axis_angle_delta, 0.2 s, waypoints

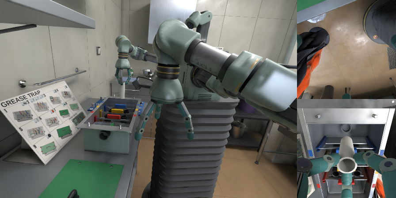R 426 -166 274, 0 6 -100, -77 63 3, 24, tips 0 -19 146, 18 11 146, -17 10 146. L 284 410 276, 0 0 -100, 0 -100 0, 142, tips 0 82 147, 71 -41 147, -71 -41 147. Base. Camera 382 790 492, -13 -94 -32, -99 11 7

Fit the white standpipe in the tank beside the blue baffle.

right position: 0.1 -0.1 -3.8; rotation: 0.99 -0.11 -0.04 0.3; gripper: 2.2; thumb: 0.0 3.1 -2.0; index: -3.6 -2.1 -3.1; middle: 3.7 -2.2 -3.2
left position: 0.0 0.0 0.0
base: 0.0 0.0 0.0
